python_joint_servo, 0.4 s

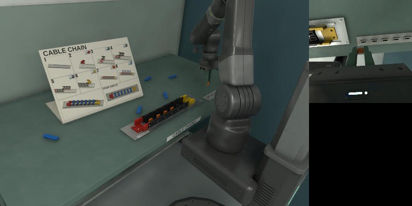R joints 27 31 105 -6 51 -29, 356 -246 95, -13 -2 -99, 10 -99 1, 17. Torso joints 478. Base. Camera -262 686 593, 63 -59 -52, -65 -76 8
arm.servo_j([0.477, 0.535, 1.829, -0.100, 0.883, -0.511])
arm.gripper.move(0.017)
torso.move(0.478)
base.move(0.000, 0.000, 0.000)

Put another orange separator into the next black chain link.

arm.servo_j([0.149, 0.477, 1.942, -0.065, 0.930, -0.204])
arm.gripper.move(0.000)
